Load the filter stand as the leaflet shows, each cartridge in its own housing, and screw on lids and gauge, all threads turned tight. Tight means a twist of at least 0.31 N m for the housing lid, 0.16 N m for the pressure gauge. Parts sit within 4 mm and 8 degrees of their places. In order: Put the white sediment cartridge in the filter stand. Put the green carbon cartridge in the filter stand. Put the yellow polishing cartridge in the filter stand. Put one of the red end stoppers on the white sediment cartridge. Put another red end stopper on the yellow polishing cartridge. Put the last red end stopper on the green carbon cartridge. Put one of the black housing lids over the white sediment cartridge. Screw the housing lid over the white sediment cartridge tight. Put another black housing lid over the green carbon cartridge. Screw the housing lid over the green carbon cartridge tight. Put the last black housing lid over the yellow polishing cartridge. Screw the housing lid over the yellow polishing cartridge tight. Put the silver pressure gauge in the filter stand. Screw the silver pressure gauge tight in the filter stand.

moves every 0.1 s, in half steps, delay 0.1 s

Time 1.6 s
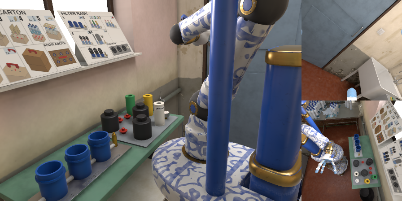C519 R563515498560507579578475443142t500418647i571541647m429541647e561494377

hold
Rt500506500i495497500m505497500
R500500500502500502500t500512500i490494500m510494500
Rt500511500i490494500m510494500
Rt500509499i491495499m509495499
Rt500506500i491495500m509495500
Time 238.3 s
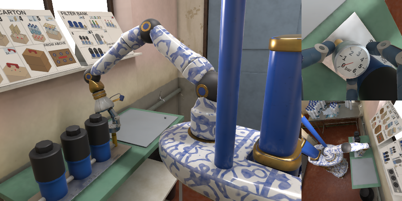C519 R452610474528593475478481404048t500465647i527515646m474515647e502507480

R508498505498612500500
R508498503498612502500i482487491
R508498503500612502500m520486490
R508498501498612500500
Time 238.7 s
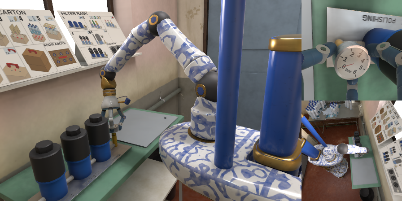C519 R452610475501593463416481450045t500468646i525516646m475516646e511500481

R508498499498612500500
R508498499498612502500
R506498496500612502500
R506498496500612502500
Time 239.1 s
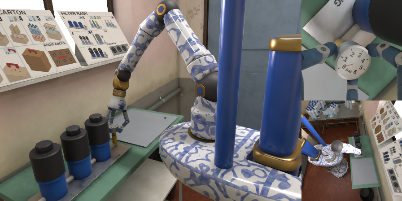C519 R452611475474593474406481528045t500468646i525516646m475516646e518490474

R504498494498610502500t500517494i482486491m519484490
R502496494498602502500
R502496494500594502500
R500496496502570502500
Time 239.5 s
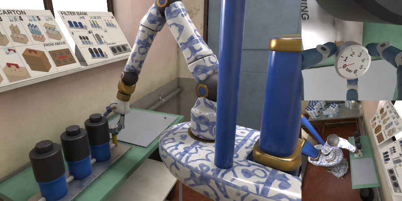C519 R453611475463593500455482587045t500468646i526516646m475516646e517484461

R500496496502536500500
R500496498500510500500
hold
hold
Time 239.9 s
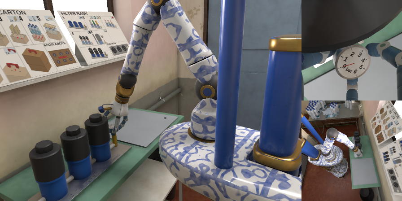C519 R453611475465593512485482597045t500468646i526516646m475516646e512482450

hold
R500496498500502502500t500509497i490492496m510492496
Rt500499500i500499500m501500500
Ri501500500m499500500
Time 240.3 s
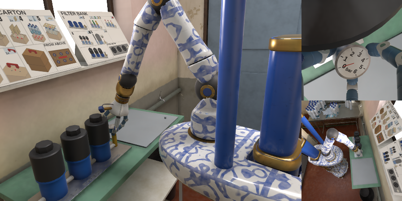C519 R453611475465593512486482597046t500467646i526516646m474516646e512482451

R500498498502492500500t500499500i501501500m499500500
R500496500502456500500t500498500i501501500m499500500
R502494504500420500500t500497500i502501500m499501500
R501490508498400500500i503501499m498501499
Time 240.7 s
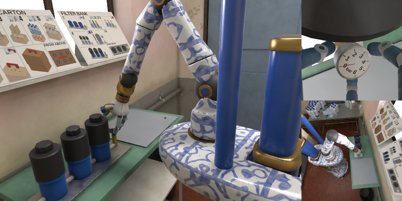C519 R453610475463593505465481592052t500465646i528518647m471517647e514482455

R501486510500392500500t500499500e529520568
R501488510500390500500i503501500m498501500e513526559
R499492510498388498500t500499500m497501500
R499498508498390498500i502501501m497501501
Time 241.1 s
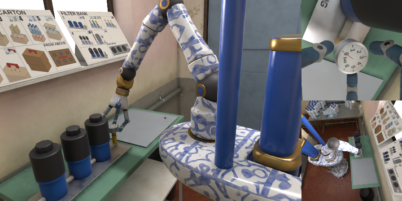C519 R453608476470593477410481539057t500463646i531519646m469518646e520486470

R498500504498390498500
R494502500500390498500i501500500
R492504495500390500500
R491508493500390498500
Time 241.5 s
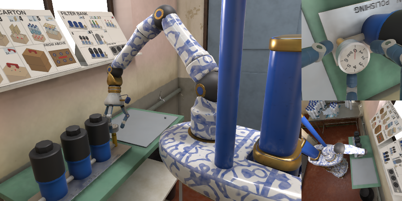C519 R453608476497593463410481460060t500462646i533519647m467519647e515496479

R491508491500390498500
R493510491500390498500
R494510494502392498500
R496508496502424500500
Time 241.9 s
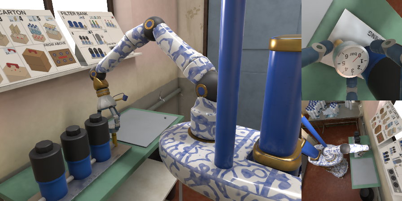C519 R452609475522592469459480411060t500462646i533519647m467519647e504505482

R498504496502468500500
hold
R500500498500500500500
hold
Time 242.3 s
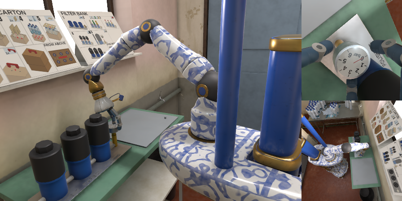C519 R452610475531593479492481402060t500462646i533519647m467519647e500508480

Ri499499500m501499500
Rt500504501i496498500m505497500
R500498500500502500500
Rt500504500i496498500m505497500
R500500502500500500500t500501500i496498500m505497500
Ri496497500m505497500
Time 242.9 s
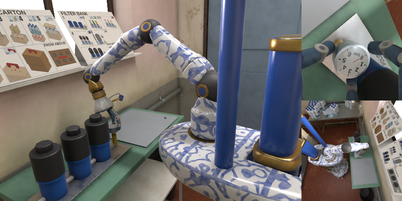C519 R452610475531593479491481402052t500465647i529517646m471516647e500508480

Ri499499500m501500500
R500500500t500506498i494496498m507496497
Rt500513496i485492494m515491493
R502500502500532500500t500519493i477487489m523487489
R504500502500576500500t500518494i478488490
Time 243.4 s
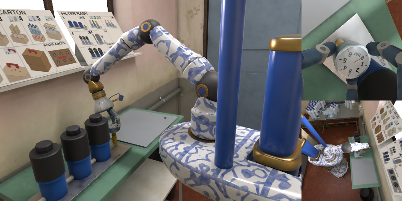C519 R452610475531593478488481402046t500467646i527515646m475515646e500508480

R506500504500604500500m521487490
R506500504500612500500
R506500502498612502500m520486490
R508500501498612502500
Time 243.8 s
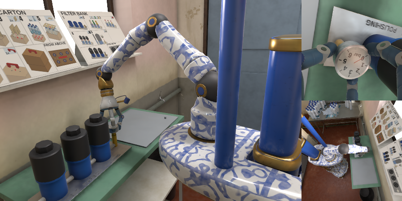C519 R452610475508593464425482437045t500468646i526515646m475515646e508503482

R508500501498612502500
R506498498498610500500
R506498498498612500500
R504500496500612502500
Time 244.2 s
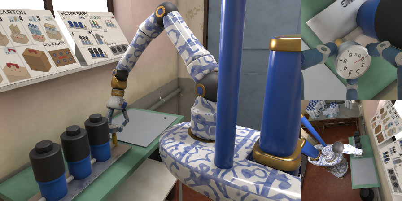C519 R452611475479593469402482512045t500468646i526516646m475515646e517493478

R504498494500612502500
R502498494500610502500
R500498494500606502500
R500498494500598502500
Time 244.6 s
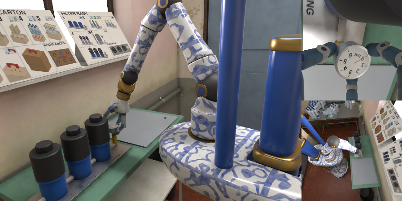C519 R453611475463593495443481580045t500468646i526516646m475515646e518485466

R498498496500580502500
R498498498500544502500
hold
hold
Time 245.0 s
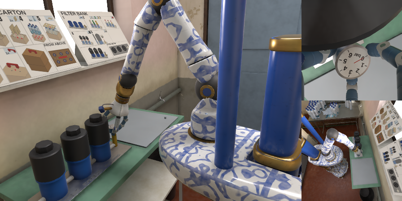C519 R453611475465593512485482597045t500468646i526516646m474515646e512482451

hold
hold
hold
R496496498
hold
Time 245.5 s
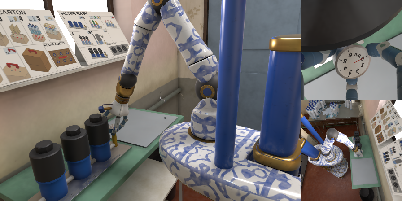C519 R453611475465593512485482597045t500468646i526516646m474515646e512482451

Rm521488490
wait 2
R500500500500500500500
hold
Rm522487490
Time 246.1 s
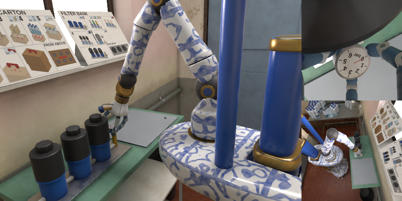C519 R453611475465593512485482597045t500468646i525516646m474515646e511482450

hold
Rt500512496i486491494m516491494
R498498498t500503499i496497499m505497499
R498496498500502502500t500499500i501500500m499500500
R498498500500500502500t500499500i501501500m499500500
R498498500502490500500t500498500i501501500m499501500
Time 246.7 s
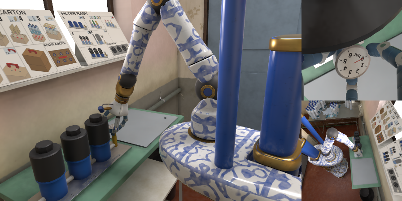C519 R453611475465593512485482597048t500467646i526517646m473516646e512482450

R500496502502458500500t500498500i502501500m499501500
R500494504500426500500t500495500i505502500m496503500
R501490510498406500500t500497500i505502500m496503499
R501488508498394500500m497502500e530520571
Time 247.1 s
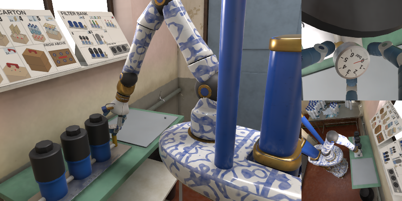C519 R452610475463593502458481589054t500464646i529518647m470518647e516483459

R501488508500390500500i502501500e513526559
R499492510500388500500e496532552
R499496508498388498500i501500500e480540549
R498500504498390498500
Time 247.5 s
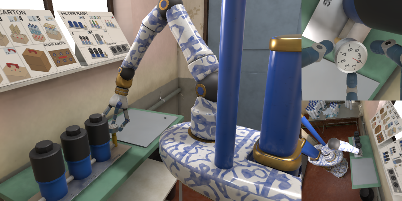C519 R453608476472593475407481532060t500462646i532520647m467520647e519488471

R494502500498390498500
R492504495500390498500
R491508493500390498500
R491508491500390500500t500499500
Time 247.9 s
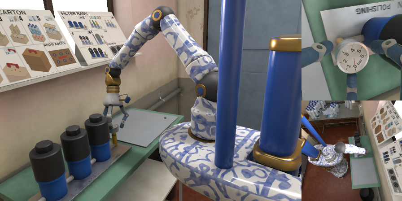C519 R453608476500593462414481453060t500462646i533519647m467520647e512498479

R493510491500390500500
R495510492502392498500
R494508494502418498500
R496504498502462500500
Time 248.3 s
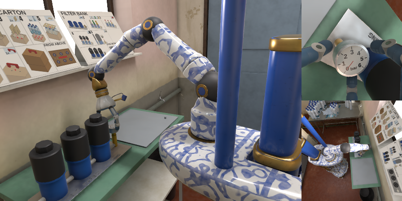C519 R452610475527593474475481405061t500461646i533519647m467520647e502506480

hold
hold
R500500498
hold
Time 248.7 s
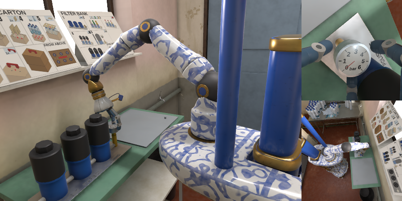C519 R452610475531593480492481402061t500461646i533519647m467520647e500507479

hold
R504500498
hold
R502500500
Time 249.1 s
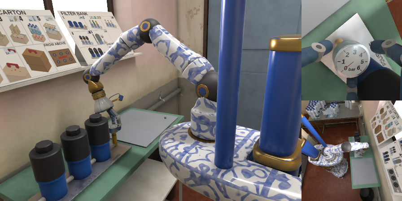C519 R452610475531593480492481402061t500461646i533519647m467520647e500507479

hold
hold
R500500500500502498500t500502500i497498500m503498500
Rt500504500i496497500m504497500
R500500502500500500500i496497500m504497500
